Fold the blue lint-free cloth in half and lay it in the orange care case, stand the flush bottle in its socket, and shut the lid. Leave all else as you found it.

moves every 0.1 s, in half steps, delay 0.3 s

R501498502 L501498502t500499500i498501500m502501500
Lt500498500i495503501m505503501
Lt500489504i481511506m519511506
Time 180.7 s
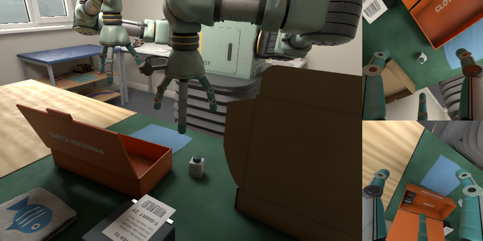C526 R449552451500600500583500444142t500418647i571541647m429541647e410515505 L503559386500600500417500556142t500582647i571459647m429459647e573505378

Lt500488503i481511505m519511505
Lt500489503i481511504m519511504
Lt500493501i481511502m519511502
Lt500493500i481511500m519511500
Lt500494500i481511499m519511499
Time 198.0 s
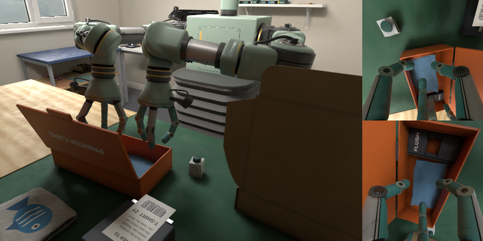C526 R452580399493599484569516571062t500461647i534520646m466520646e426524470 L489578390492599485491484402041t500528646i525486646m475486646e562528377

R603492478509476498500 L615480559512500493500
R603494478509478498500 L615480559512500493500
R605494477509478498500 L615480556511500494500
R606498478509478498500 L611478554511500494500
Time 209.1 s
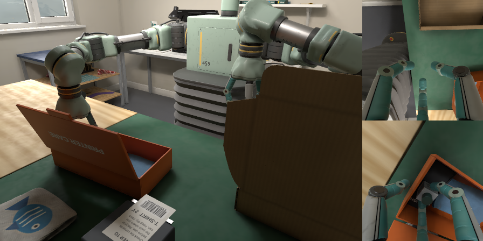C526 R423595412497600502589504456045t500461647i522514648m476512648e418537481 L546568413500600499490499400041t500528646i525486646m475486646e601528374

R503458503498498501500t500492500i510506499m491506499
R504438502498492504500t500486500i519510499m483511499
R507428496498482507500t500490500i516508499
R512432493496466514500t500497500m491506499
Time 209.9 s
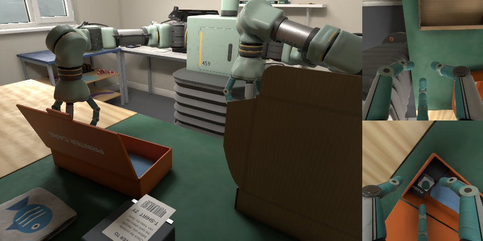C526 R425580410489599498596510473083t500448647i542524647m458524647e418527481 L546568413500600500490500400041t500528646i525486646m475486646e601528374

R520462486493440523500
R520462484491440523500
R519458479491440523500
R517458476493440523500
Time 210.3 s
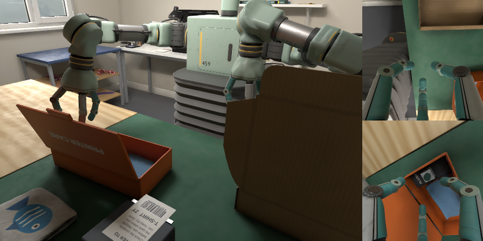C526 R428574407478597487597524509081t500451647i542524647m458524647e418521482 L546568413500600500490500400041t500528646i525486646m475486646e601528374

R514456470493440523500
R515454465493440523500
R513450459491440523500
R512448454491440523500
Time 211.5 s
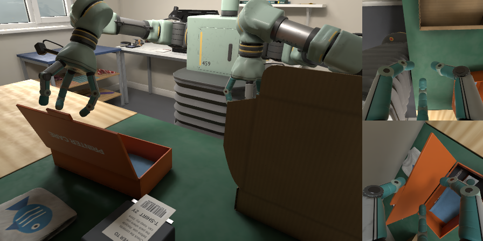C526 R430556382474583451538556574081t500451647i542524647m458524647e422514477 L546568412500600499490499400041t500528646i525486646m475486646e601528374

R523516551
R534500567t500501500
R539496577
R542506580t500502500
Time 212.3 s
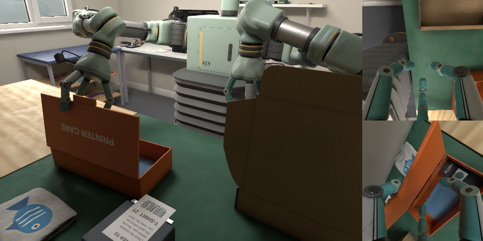C526 R438564398474582450538557573081t500452647i542524647m458524647e416517487 L546568413500600500490500400041t500528646i525486646m475486646e601528374

R534548567t500499500
R530560558
R525566547
R518560535
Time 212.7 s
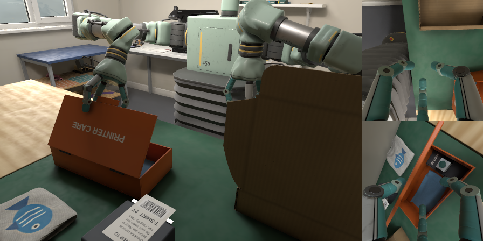C526 R445571411474583450538556573080t500452647i542524647m458524647e413520492 L546568413500600500490500400041t500528646i525486646m475486646e601528374

R510546522
R507534515
R506530511
R506526508
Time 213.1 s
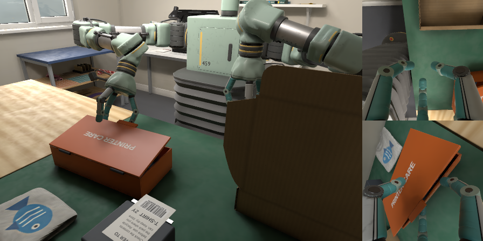C526 R448582417474583450538556573081t500452647i542524647m458524647e412527494 L546568413500600500490500400041t500528646i525486646m475486646e601528374

R503526507
R502516506m501500500
hold
hold
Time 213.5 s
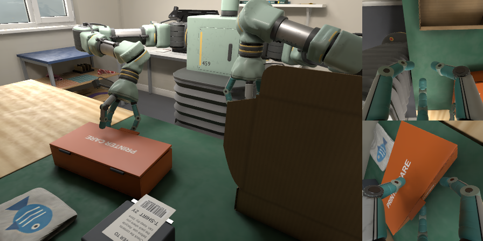C526 R449588419474583450538556573081t500452647i542524647m458524647e412530494 L546568413500600500490500400041t500528646i525486646m475486646e601528374

R501498502
hold
R503498503
R508496516
R515492531
R514480545506500498500
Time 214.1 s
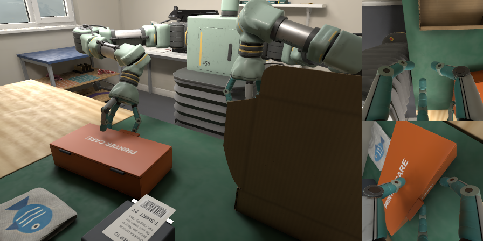C526 R449589419474583450538556573081t500452647i542524647m459524647e412531494 L546568413500600500490499400041t500528646i525486646m475486646e601528374

R506466552513500494500
R487444554524500488500
R473428556531500485500
R466416553536500481500
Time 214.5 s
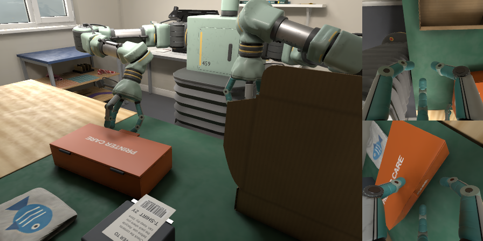C526 R451586426475585453539553575081t500452647i542524647m459524647e411529497 L546568413500600500490500400041t500528646i525486646m475486646e601528374

R468414552536500481500
R473428543530500483500
R481446534523500487500
R491470518
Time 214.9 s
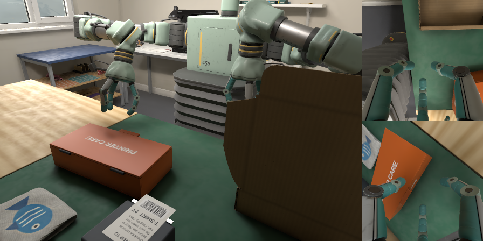C526 R446573436485595471543532584081t500451647i542524647m459524647e410518506 L546568413500600499490499400041t500528646i525486646m475486646e601528374

R496486508
hold
hold
hold
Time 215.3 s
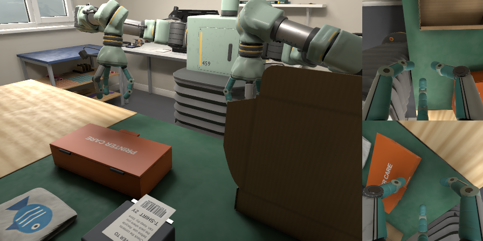C526 R444566440490598481545521587081t500451647i542524647m459524647e410514509 L546568413500600499490499400041t500528646i525486646m475486646e601528374

hold
hold
hold
hold
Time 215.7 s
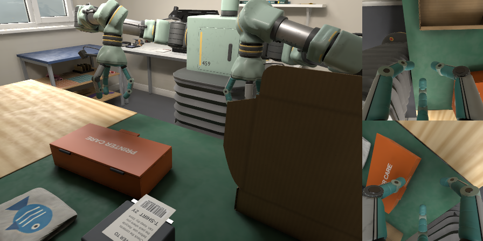C526 R444567440490598481545521587081t500451647i542524647m459524647e410514509 L546568413500600500490500400041t500528646i525486646m475486646e601528374

hold
hold
hold
hold
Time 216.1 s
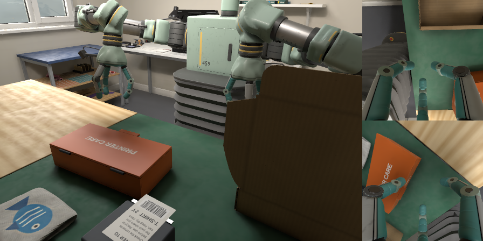C526 R444567440490598481545521587081t500451647i542524647m459524647e410514509 L546568413500600499490499400041t500528646i525486646m475486646e601528374

done
